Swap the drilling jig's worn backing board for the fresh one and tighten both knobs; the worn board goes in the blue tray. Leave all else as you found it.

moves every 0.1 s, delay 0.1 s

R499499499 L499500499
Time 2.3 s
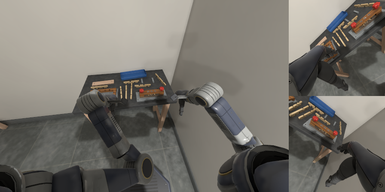C548 R546614334500600500493500600096t515488623i521606624m504606625r487607622l472604602e602607273 L455618329500600500507500400096t515512623i521394624m504394625r487393622l472396602e492615260

B502501499
B509502497
B518505494
B527507491
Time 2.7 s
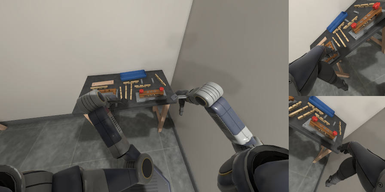C548 R546614335500600500493500600096t515488623i521606624m504606625r487607622l472604602e601607275 L454617330500600500507500400096t515512623i521394624m504394625r487393622l472396602e491615262

B536510488
B543511486
B548513484
B553514482
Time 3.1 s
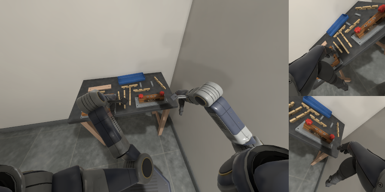C548 R546614335500600500493500600096t515488623i521606624m504606625r487607622l472604602e602607273 L454618330500600500507500400096t515512623i521394624m504394625r487393622l472396602e492615260

B556515481
B558515480
B559515480
B558514480
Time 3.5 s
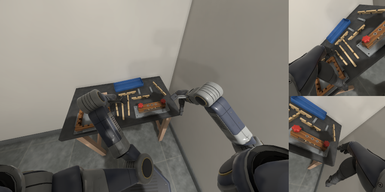C548 R546614335500600500493500600096t515488623i521606624m504606625r487607622l472604602e602607273 L455618330500600500507500400096t515512623i521394624m504394625r487393622l472396602e492615260

B555514481
B551513483
B546512485
B540511487
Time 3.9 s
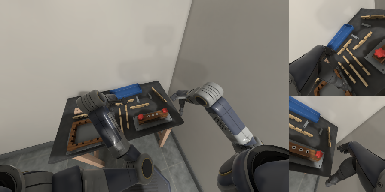C548 R546614334500600500493500600096t515488623i521606624m504606625r487607622l472604602e602607272 L455618329500600500507500400096t515512623i521394624m504394625r487393622l472396602e492615259

B533509489
B524507491
B515504494
B507502498
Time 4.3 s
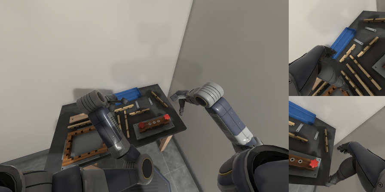C548 R546614333500600500493500600096t515488623i521606624m504606625r487607622l472604602e602607271 L455618329500600499507499400096t515512623i521394624m504394625r487393622l472396602e492615258

hold
hold
hold
hold
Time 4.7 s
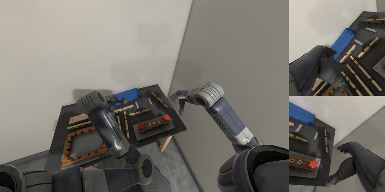C548 R546614334500600500493500600096t515488623i521606624m504606625r487607622l472604602e602607273 L455617329500600500507500400096t515512623i521394624m504394625r487393622l472396602e492615260

hold
Lr500501500
Li501500500m501500500r500518501l500505503
Li502500500r501548490l503533506
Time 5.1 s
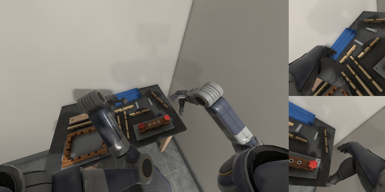C548 R546614334500600500493500600096t515488623i521606624m504606625r487607622l472604602e602607273 L455618329500600500507500400096t515512623i521394624m504394625r487398622l472397603e492615260

Li502500500m502500500r502563461l507560489
Lr502544449l507558460
Lr501517457l502530455
Lr501502480l500506469
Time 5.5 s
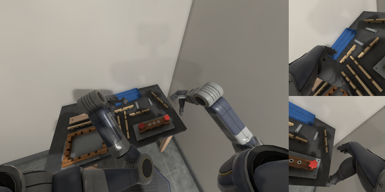C548 R546614334500600500493500600096t515488623i521606624m504606625r487607622l472604602e602607273 L455618329500600500507500400096t515512623i523394624m506394625r489459573l478463572e492615260

Ll501498489
Ll501500496
Rr500499500 Lr500500499
Ri501500500m501500500r500482501l500495503 Ll500500499
Ri502500500r501452490l503467506
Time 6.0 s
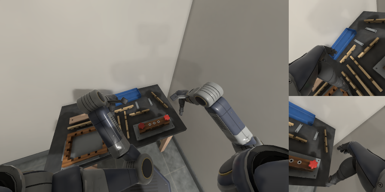C548 R546614334500600500493500600096t515488623i521606624m504606625r487606622l472604602e602607273 L455618329500600500507500400096t515512623i523394624m506394625r490460567l479462560e492615260

Rm502500500r502438461l507440489
Ri502500500r502456449l507442460
Rr501482461l502470454
Rr501498480
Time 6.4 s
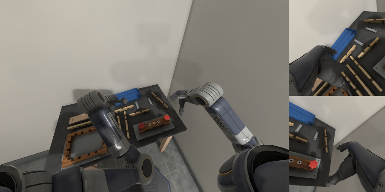C548 R546614334500600500493500600096t515488623i524605624m506606625r489541579l478538580e602607273 L455618329500600500507500400096t515512623i523394624m506394625r490460566l478461560e492615260

Rl501502489
Rt500503501i500494501m500497500r500500495l501500496 L500500498t500497501i501506501m500503500
R497503498500495500500t500511501i500485501m500488500r500500498l501500498 L507503496500503500500t500489501i501515501m500512500
R494509498500489500500t500511501i500486501m500488500 L516507494500506500500t500488501i500514501m500512500
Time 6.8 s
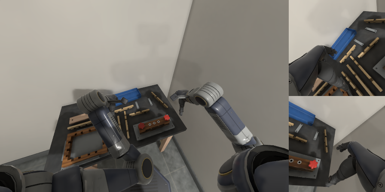C548 R546614334500600500492500600096t515489623i524601625m506605625r490540566l479539560e602608272 L455618329500600500506500400096t515511623i524398625m506396625r490460566l478461560e492616258

R492515497500483500500t500512500i500489500m500488500 L527512490500510500500t500488500i500511500m500512500
R490518497500478500500t500511500i500489500m500488500 L536516487500513500500t500489500i500511500m500512500
R489521497501476500500t500513500i500496500m500488500 L541518486500514500500t500488500i500504500m500512500e490514464
R488522497501475500500t500506500i500496500m500495500 L542519486500515499500t500493500i500504500m500505500e489512466
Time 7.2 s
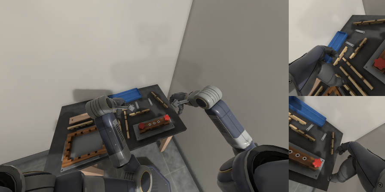C548 R543621334500600500465501594066t515505624i524584626m506588625r490540566l479539560e601612265 L468624325499600500490500401066t515495624i524415626m506412625r490460566l478461560e488622245

R488521497500475500500t500505500i500498500m500496500 L540518486500515499500t500495500i500503500m500504500e487511471
R489520497500476500500t500503500 L537516487500514500500t500493500i500505500m500504500r500500499l500500499e486510477
R491517497500480501500t501517498i499492499m500491498r500500498l500500498 L531514490500511500500t500499500i500502500m500502500r500499500l501500500e488507483
R492513498500484501500t500503500i500498500m500498500r500500499l500500499 L525511491500509499500t500490499i500505499m500505499r500500499l501500499e491505488
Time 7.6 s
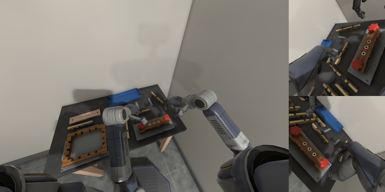C548 R538631333500600500434500575055t515512624i524582626m506582625r490540566l479539560e601613262 L486632320499600500469500405052t515486624i524419626m506419625r490460566l478461559e482626234

R494509498501488500500t500497500i500501500m500501500r500500501l501500500 L517508493500507499500t500502500i500499500m500499500r500500501l501500500
R496506498501492500500r500500501l500500501 L511505495500504499500
R498503499500496500500 L505502497500502500500
hold
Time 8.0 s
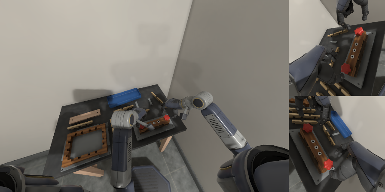C548 R536635332500600500423500563053t515513624i524581626m506581625r490540566l479539559e601613262 L493635318500600500461500408052t515486624i524419626m506419625r490460566l479461559e480627232

R499499499
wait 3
R499499498
R498499498 L499499498
R498499498
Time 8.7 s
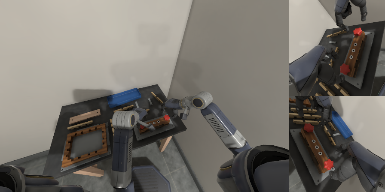C548 R536635332500600500422500563054t515512624i524581625m506581625r490540566l478539560e601613262 L493635318500600500461500408054t515487624i524419626m506418625r490460567l479461559e480627232

hold
hold
hold
Le489506505
L499499500e479512509
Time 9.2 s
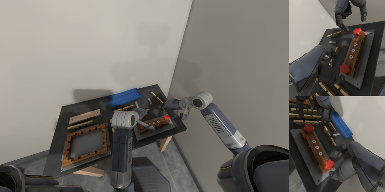C548 R536635332500600500422500563054t515512624i524581625m506581625r490540566l478539560e601613262 L493635317500600500461500408054t515487624i524419626m506418625r490460567l479461559e478628233

Le474513512
Le475511511
L499500498e478508509
L499500498e481507509
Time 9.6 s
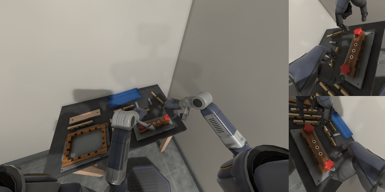C548 R536635332500600500422500563054t515512624i524581625m506581625r490540566l478539560e601613262 L493635318499600500461500408054t515487624i524419626m506418625r490460567l479461559e468633237

Le483506509
Le484504508
hold
hold
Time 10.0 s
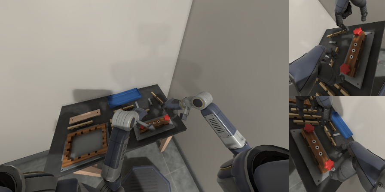C548 R536635332500600500422500563054t515512624i524581625m506581625r490540566l478539560e601613262 L493635318499600500461500408054t515487624i524419626m506418625r490460567l479461559e462635240

hold
R486502502 L497503511
R472506505e493500520 L494507524
R466513507 L492512530
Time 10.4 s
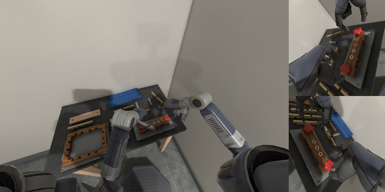C548 R532636333500600500422500563054t515512624i524581625m506581625r490540566l478539560e599614266 L492636321499600500461499408054t515487624i524419626m506418625r490460567l479461559e464634243

R469518507 L493517527501500499500
R480520503 L496520515
R494518500 L498519503
R503512499 L502512496
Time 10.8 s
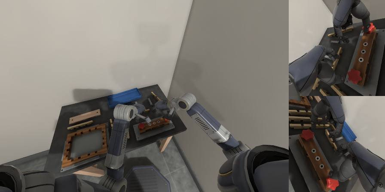C548 R521644335500600499422501563054t515512624i524581625m506581625r490540566l478539560e595616268 L490644330500600500461500408054t515487624i524419626m506418625r490460567l479461559e464634243

R508506500 L505506492
R510503495 L503503488
R513501491 L499501484
R516499493t497496500 L503500482
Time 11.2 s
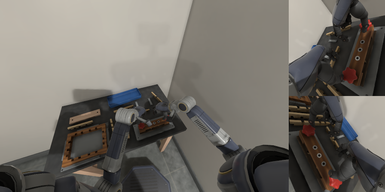C548 R525646334500600500422500563051t518516624i524581625m506581625r490540566l478539560e596618263 L491646327500600501461501408052t512485624i524419626m506418625r490460567l479461559e459635240

R518499499t496495500 L509500483t504503500
R517499505t495495500 L514499488t505503501
R514499511t492496500 L516499494t507501501
R510500515t490499500e505492510 L517499500
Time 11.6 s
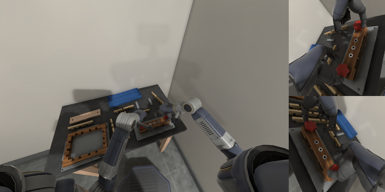C548 R531646335500600500423500563058t521509624i524581625m506581625r490540566l478539560e598617262 L495646322500600501460501408059t512492624i524419626m506418625r490460567l479461559e456636239

R504500516t490504500 L515500505t506495500
R497499515t492509500 L511499511t505492500
R490499513t496511500 L505499514t502490500
R485498507t500512500 L498499515t499489500
